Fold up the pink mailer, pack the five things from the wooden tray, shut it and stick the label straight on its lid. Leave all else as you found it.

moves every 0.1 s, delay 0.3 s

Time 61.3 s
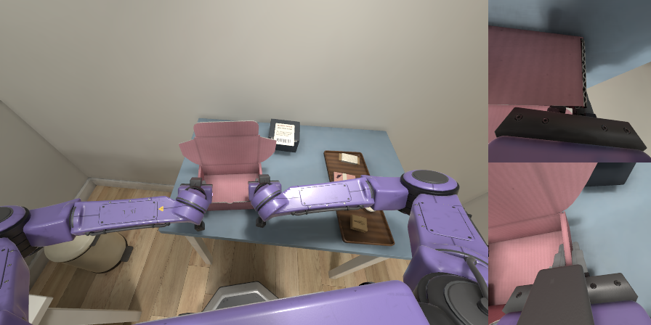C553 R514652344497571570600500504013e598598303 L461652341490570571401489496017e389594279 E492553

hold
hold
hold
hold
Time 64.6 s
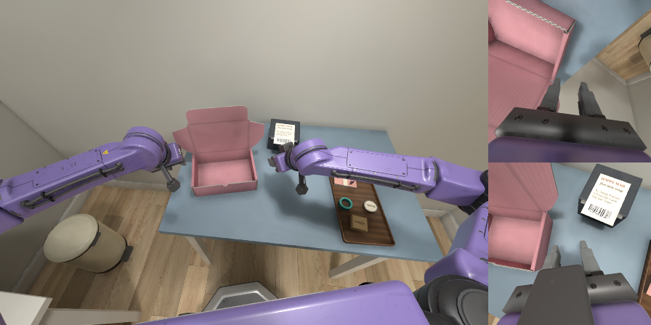C553 R533636356476580555587493549040e620580287 L444629346507591541409523466036e377580268 E492553

R570498492491472493500 L487476498476486465500
R571499491491472493506 L491476503476486465503
R571499491491472492500 L496478507476486466500e503507504
R571501491491472492505 L501478511476486466500
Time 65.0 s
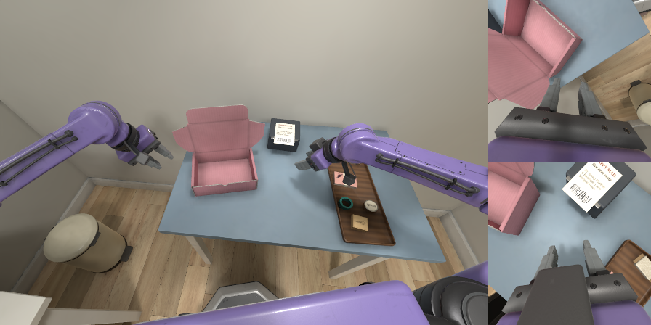C553 R555634353468587538567493574051e628575270 L438621344538590520429542444036e374578262 E492553

R570506491491473492500 L506479515476486466500
R565514491492475493506 L509479519476486466500
R550522493494481495500 L512479523476486466500
R532524496496488496500 L514480525477486466500
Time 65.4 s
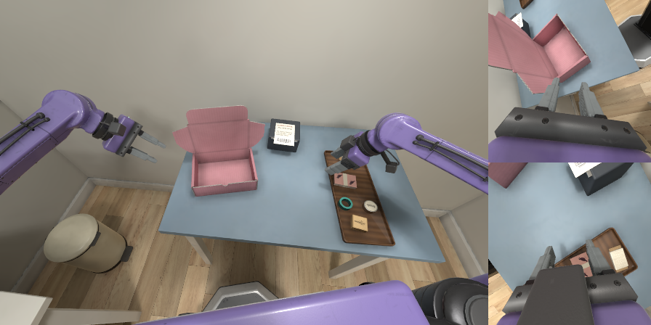C553 R578635350467593519541496591062e631574264 L438614347568573506457546422039e375580264 E492553

R516518498 L515480527477486466500
L515480529477485466500e516520517
R502504499499499499500 L514480530476485466500e517523515
L513480529477486467500
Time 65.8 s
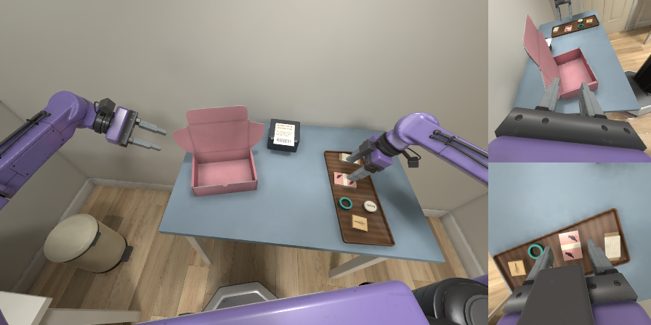C553 R591642348469595508524499597068e630575264 L442608355590544502486533407039e379584270 E492553

L510483525481489472500
R500500500 L508487519485491478500
L504493511
L502497505
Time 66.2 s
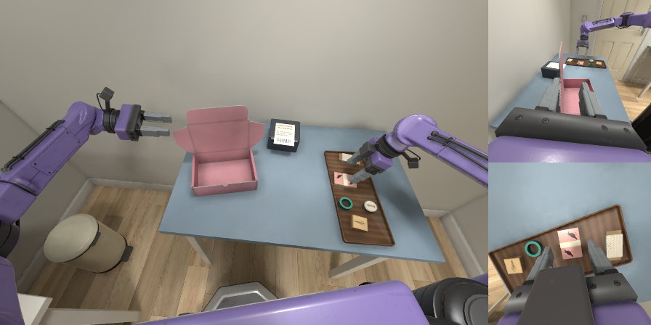C553 R591643348470595507524500597068e630575265 L446601364599511510509509401039e385590275 E492553

hold
hold
R500509500500500500503
R500520500500500500506
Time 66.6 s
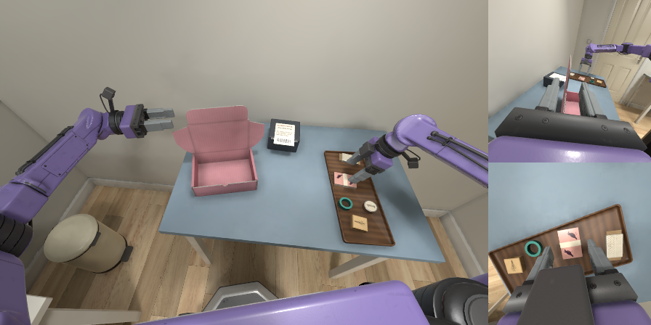C553 R591643348470595507524500597068e630575265 L447599367599501514514500401039e386592276 E492553

R500530499
R499535499
R500530499
R500523500
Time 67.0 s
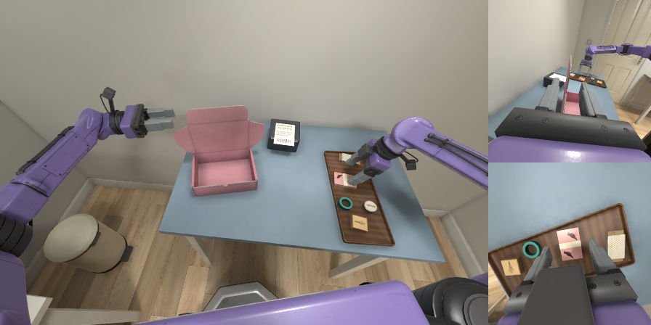C553 R591648348470595507523500597074e630575266 L447599367599501514514500401039e386592276 E492553

hold
hold
hold
hold
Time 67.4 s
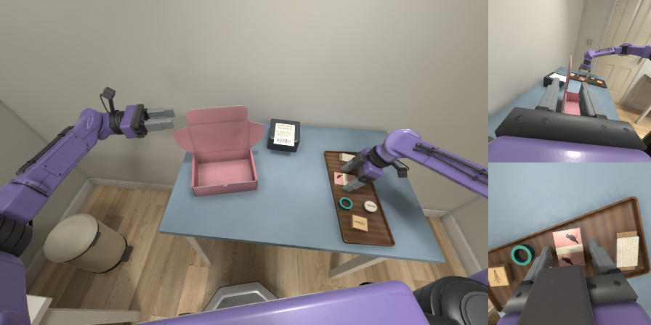C553 R591656348470595507523500597074e629577268 L447599367599501514514500401039e386592276 E492553

R500500500500500500474
hold
hold
hold
hold
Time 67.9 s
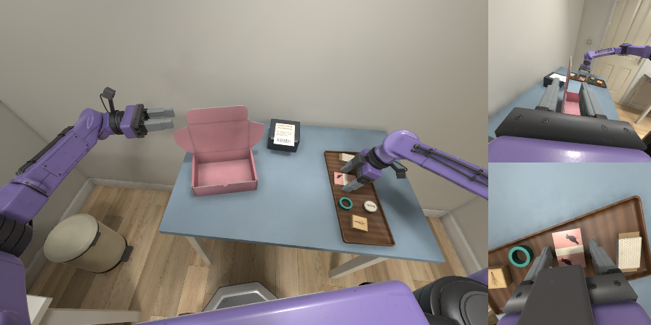C553 R591656348470595507523500597057e629577268 L447599367599501514514500401039e386592276 E492553

R500500500500500500495
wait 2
R500486500
R499470500
R493451501500503499500
R483443502499507498500
R468447507497515497500
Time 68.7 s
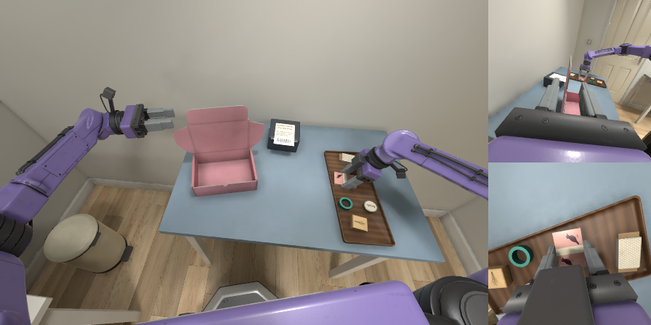C553 R591654348470595507524500597051e630576267 L447600367599501514514500401039e386592276 E492553

R453460510495521495500e492500525 Le500500500
R440474514493527494500
R433486515493529493500
R430491515493531492500
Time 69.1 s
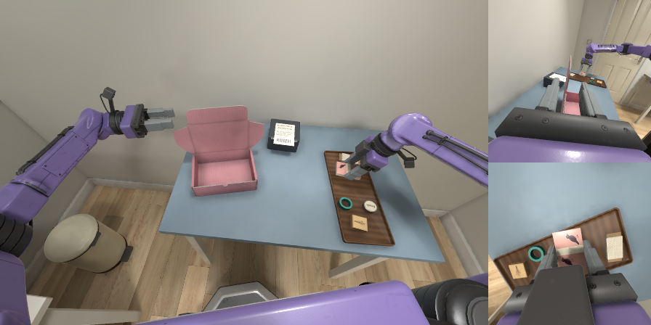C553 R585638350473596509533501594051e629574268 L447599367599501514514501401039e386592276 E492553

R430493514494532492500
R430494514494532492500
R430495513494532493500e454494556
R429496511496530494500e451493550
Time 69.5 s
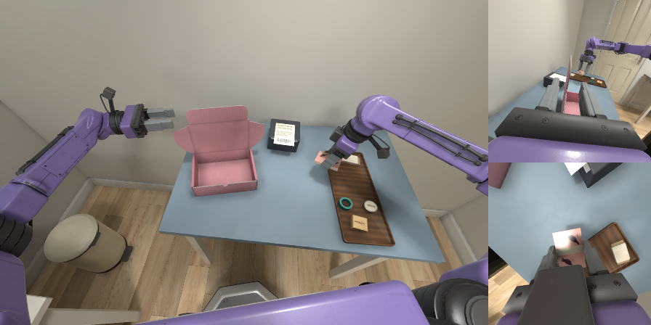C553 R564633354484598507561504579051e621575285 L447599367599501514514500401039e386592276 E492553

R428498507498529496500e450493544
R427500503502527498500e451493537
R427502498506524500500e454493530
R427505493510521502500e456494525
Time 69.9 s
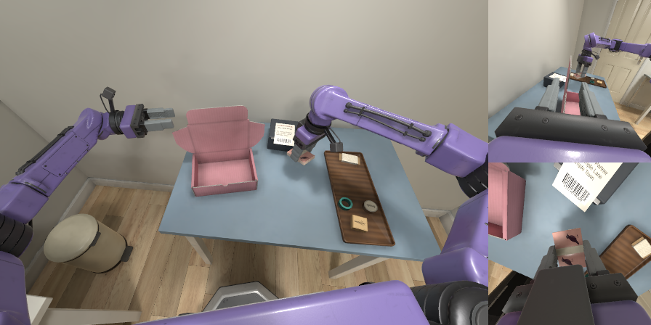C553 R541631358494600505585502553051e606572302 L447599367599501514514500401039e386592276 E492553

R428507490513518503500e458497521 L500499500
R431512487515516504500e459500518
R436519485516514505500e461503515
R451532488513510505500e467513512
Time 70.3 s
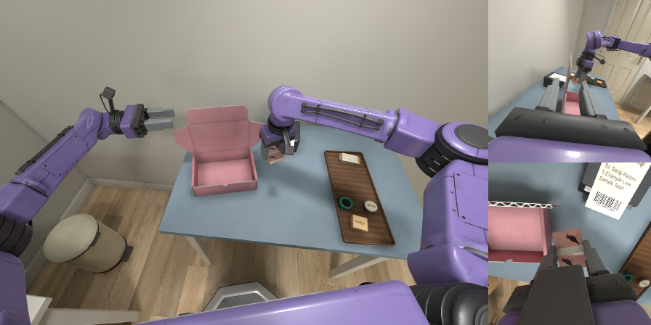C553 R518632358498599513596499529051e591570312 L447599367599501514514500401039e386592276 E492553

R468543492509506504500e476519507
R484550496e484524504
R494549498e492526501
R499539499
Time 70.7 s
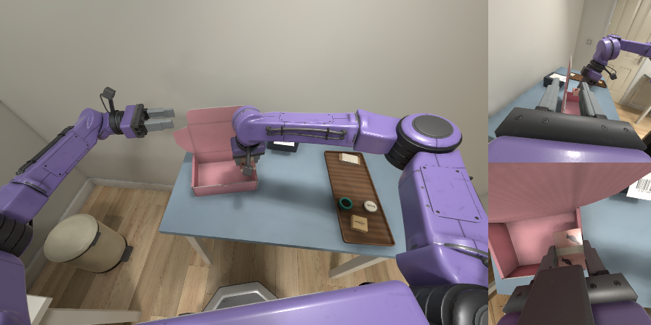C553 R499639354497596528599499514051e579573316 L447599367599501514514501401039e386592276 E492553

R501529499
R501516499
R501508500500500500510
R500502500500500500507
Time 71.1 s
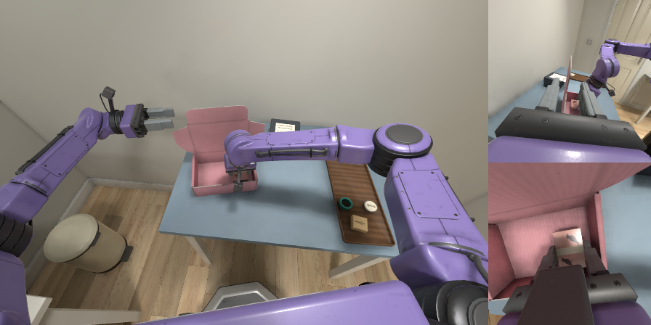C553 R496653353496595531599500513051e576580316 L447599367599501514514500401039e386592276 E492553

hold
hold
hold
hold
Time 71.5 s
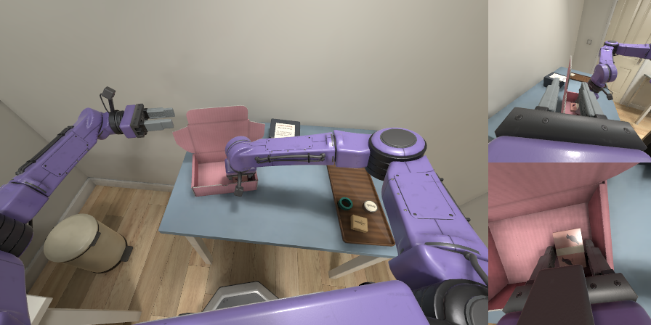C553 R496656353496595531599500513058e576581316 L447599367599501514514500401039e386592276 E492553

R501486500
R501470500e505486500
R502451501e507476500
R507443502e511474498
R522449510500498500500e524477493
R540464518500496500500e536487488
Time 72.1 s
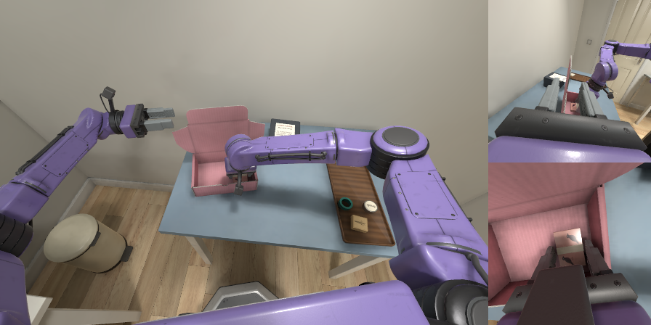C553 R496651353496595531599500513058e578577316 L447599367599501514514500401039e386592276 E492553

R555481524500494499500e545497483
R563491525500492500503e549502478
R568498518500490500500e552506473
R569500508500487500500e555507466
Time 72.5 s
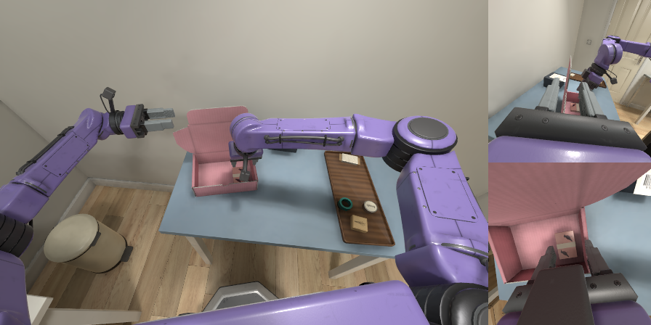C553 R504636357495595531599500516058e588572313 L447600367599501514514501401039e387592276 E492553

R568500493500484499500
R565500480500481499504
R560500467500479499500
R556500458500478500500
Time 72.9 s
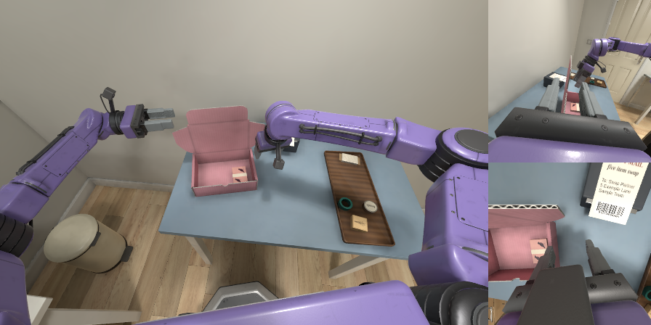C553 R525635362491595530596500527061e605573303 L447600367599501514514500401039e386592276 E492553

R553500451500478500500
R551500449499477500500
R550500447499477499500
R550501447499477499500
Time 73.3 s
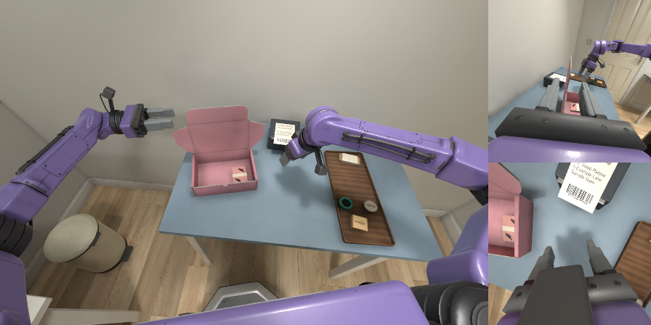C553 R545635352485595528587500549065e622574284 L447599367599501514514500401039e386592276 E492553

R550501447499477499500
R550501447499477500500e512500419
R549501447499477500500e505498419
R550502447500477500500
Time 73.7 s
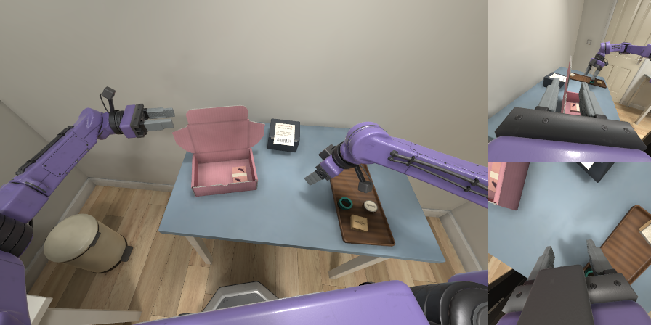C553 R561635335479595523572499569065e632574259 L447599367599501514514500401039e386592276 E492553

R550506448500477500500
R547512450499478500500
R537519460499483500500
R525523473499488499500
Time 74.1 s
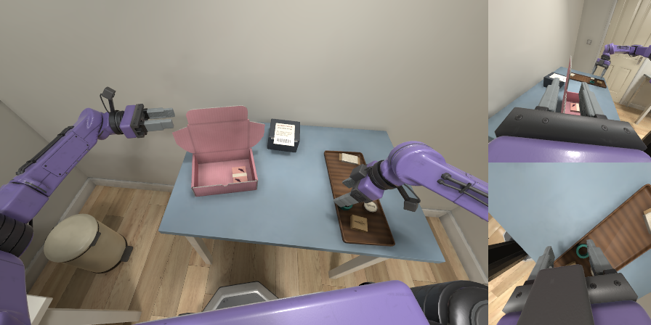C553 R577635319473595517552499585065e632574233 L447599367599501514514501401039e386592276 E492553

R514519485
hold
hold
hold
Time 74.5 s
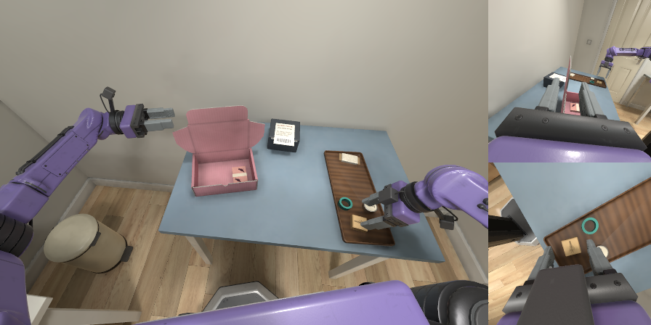C553 R589641307471595512536499593065e628575221 L447599367599501514514501401039e386592276 E492553

R500501500500500500500
hold
R500500500
hold
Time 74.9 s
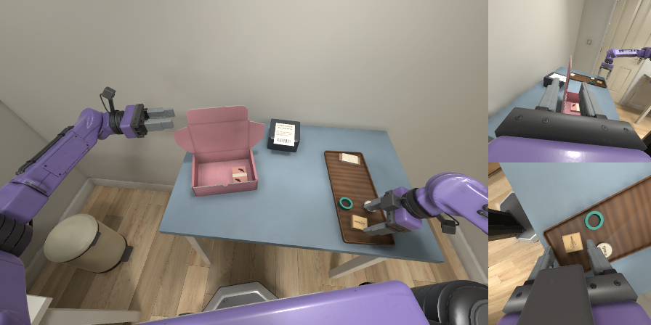C553 R590643305471595511535500594065e628575220 L447599367599501514514501401039e386592276 E492553

R500505501500499500497
R499514502
R499525504500498500500
R499533505500498500500
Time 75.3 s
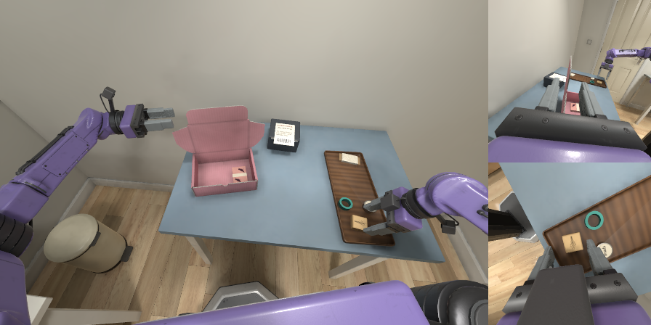C553 R590643306471595511534500594062e628575220 L447599367599501514514501401039e386592276 E492553

R499532504500498500500
R500526502
R500517501500499500497
hold
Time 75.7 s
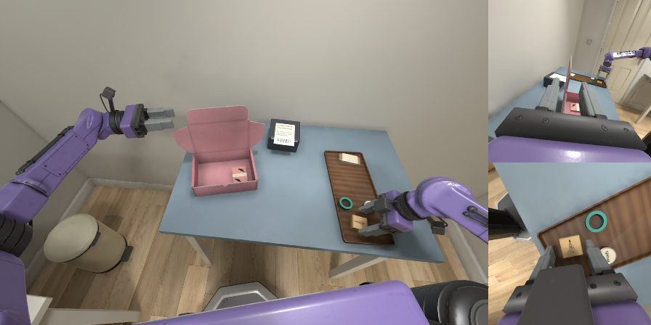C553 R590652307471595510532500595062e630576225 L447599367599501514514500401039e386592276 E492553

hold
hold
hold
R500500500500500500480
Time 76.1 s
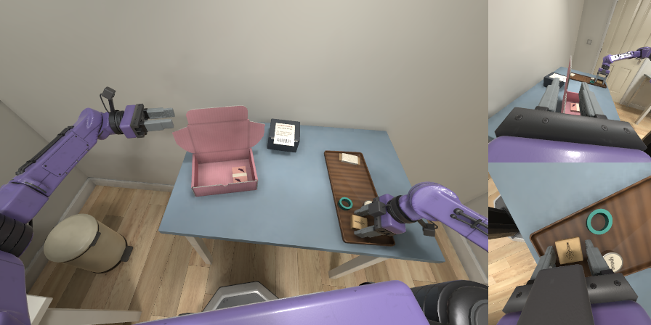C553 R590656307471595510532500595059e630576227 L447599367599501514514501401039e386592276 E492553

hold
hold
hold
R500500500500500500495
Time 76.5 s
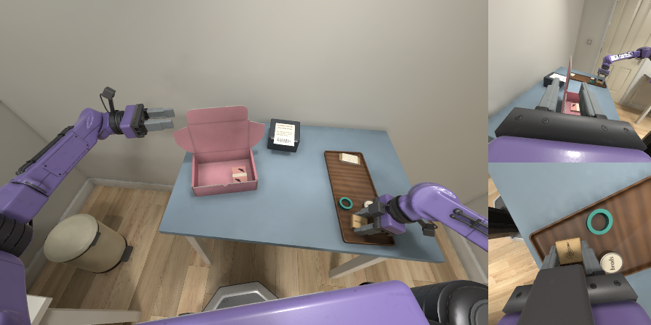C553 R590656307471595510531500595043e630576227 L447599367599501514514501401039e386592276 E492553

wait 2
R500485500
R499469501
R494452505500503500500
R486444512499505499500
R474451525499510499500
R462464537498514498500
R454479547498518498500
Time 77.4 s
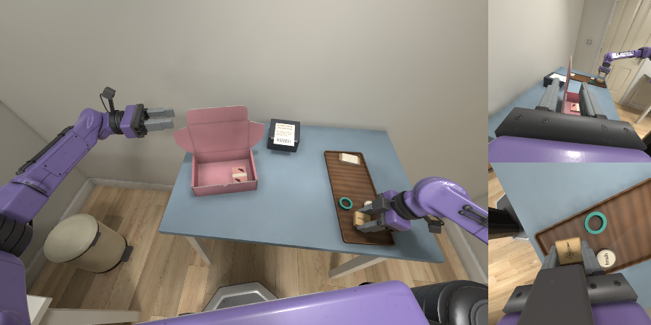C553 R589646308471595511533500594043e630575225 L447599367599501514514501401039e386592276 E492553

R449490551497520498500
R447496552498521498500
R446499552498521497500
R446500553498522497500
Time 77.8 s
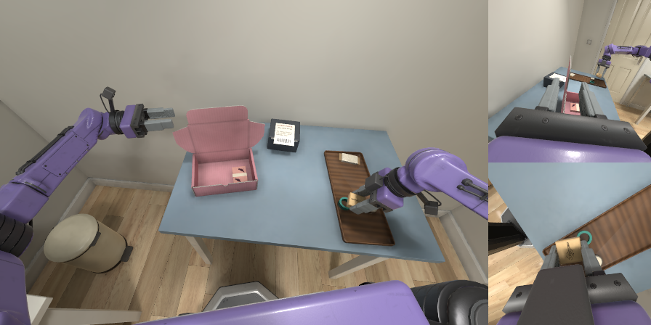C553 R577635320475596512547501588043e633574244 L447599367599501514514500401039e386592276 E492553

R447500553498522497500
R447500553498522497500
R447500553499521497500
R445500551499521498500e452498569
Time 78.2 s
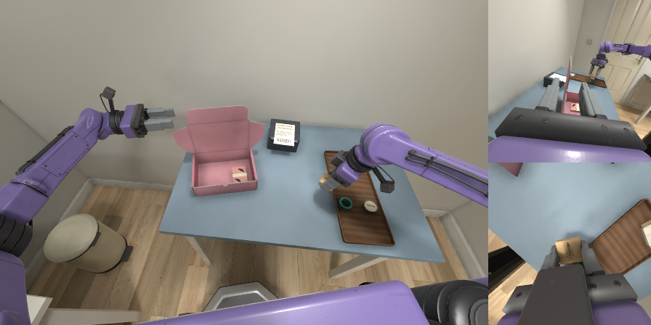C553 R560635337481597514567502574043e628574273 L447599367599501514514501401039e386592276 E492553

R444500548499521498500e446498562
R439500541500521498500e444499555
R435500531501520499500
R430500516502518500500
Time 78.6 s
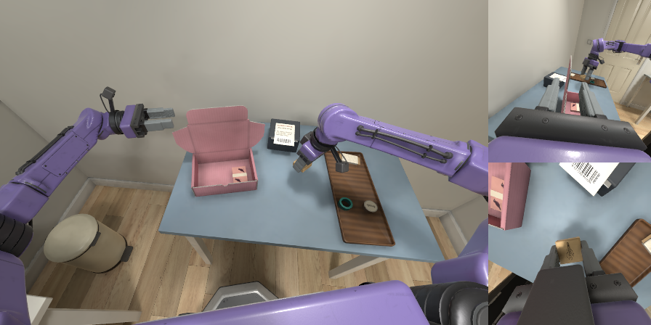C553 R543635353488598515582501557043e613573296 L447599367599501514514500401039e386592276 E492553

R429500502504516500500e445492532
R429500489505514501500e450493525
R430500480506513501500e453495520
R431500474506511502500e452494517
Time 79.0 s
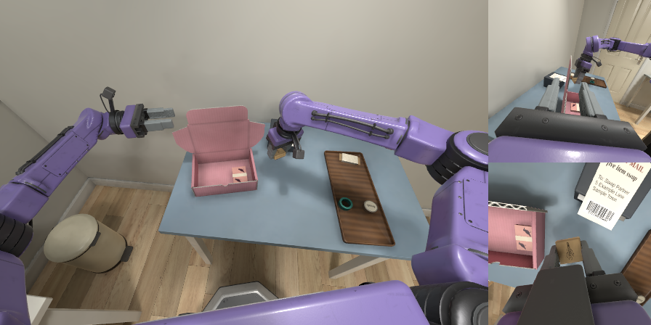C553 R522635363493598517593500537043e595572310 L447600367599501514514500401039e386592276 E492553

R432501471506510502500e448495515
R433504471506510502500e445496512
R437509473506509502500e444499509
R451524479504507502500e455506505
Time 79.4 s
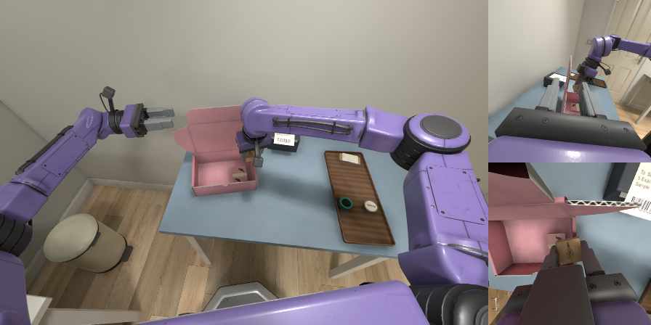C553 R500635357495597524597499524043e578570316 L447599367599501514514501401039e386592276 E492553

R468538486503505502500e467516503
R484547492e480524501 Le500501500
R494548497e489527500
R499540499
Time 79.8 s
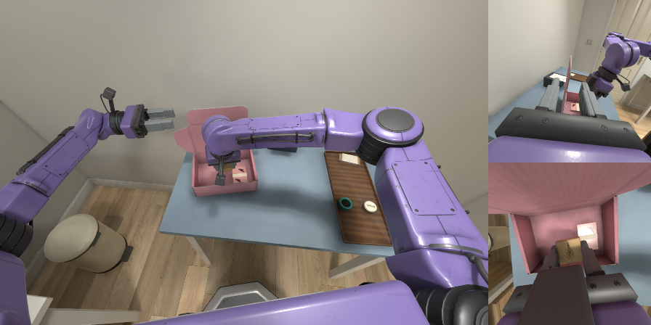C553 R481639349496595530599499514043e563571319 L448599367599501514514500401039e386592276 E492553

R500529500
R500515500
R501507500500500500510
R501502500500500500507
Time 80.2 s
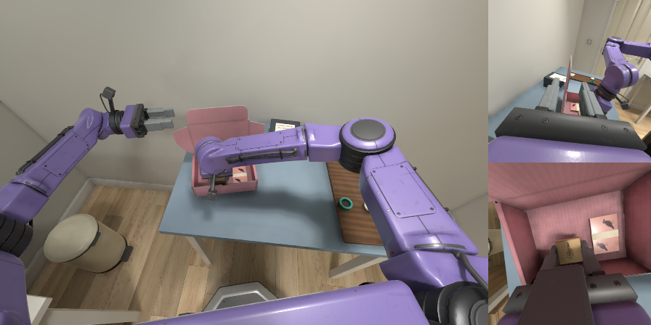C553 R478654347496595531599500513043e559578318 L447599367599501514514500401039e386592276 E492553

hold
hold
hold
hold
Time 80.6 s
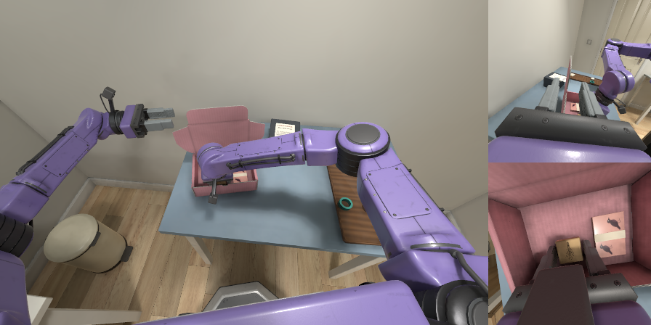C553 R478656347496595531599500513050e559579318 L447599367599501514514500401039e386592276 E492553

hold
R500485500
R500469500e503484501
R502450499500499500500e509474501 Le500500500
R509442497500497500500e518469499
R526449494500491500500e536476497
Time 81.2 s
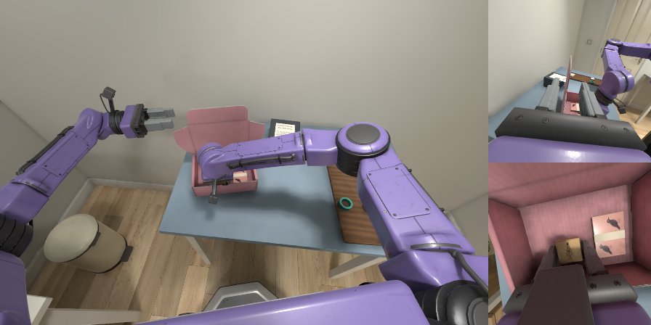C553 R478655347496595531599500513050e560577318 L447599367599501514514500401039e386592276 E492553

R545465490500484499500e558484492
R560482487500479499500e572497486
R568493485500476500500e581503477
R571498483500475500500e581509469
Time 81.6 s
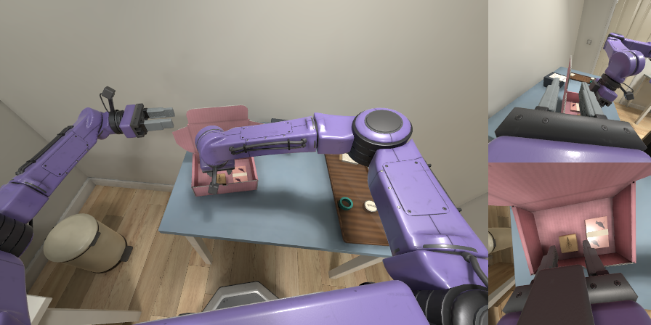C553 R482637346494595531598500518050e570568318 L448599367599501514514500401039e387592276 E492553

R572500483500475499503e581509460
R572500482500475499500e576509452
R572501482500475499504e570509445
R572501482499475499500e565508438
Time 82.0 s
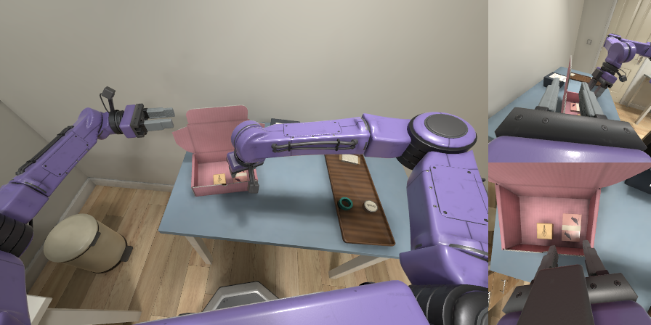C553 R503634342486595529590500543050e596570309 L447599367599501514514500401039e386592276 E492553

R572501482499474499500
R573501483500474499500
R573501482500474500500
R573501482500475500500
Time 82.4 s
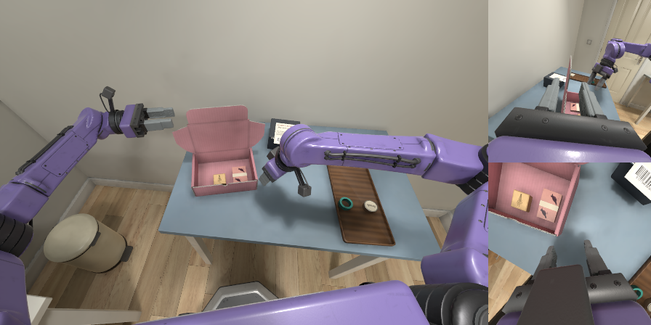C553 R526635337479595524575500566055e618573290 L447599367599501514514501401039e386592276 E492553

R573501482499475500504
R572501482500475499500
R572502482500475499506
R572507482500475499500
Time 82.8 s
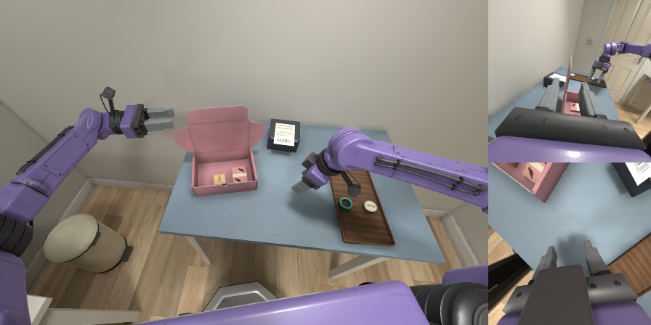C553 R550635331473595517554500584055e630574266 L447599367599501514514501401039e386593276 E492553

R569512483499476500500
R556520486499480500500
R539524490499486500500
R521520495
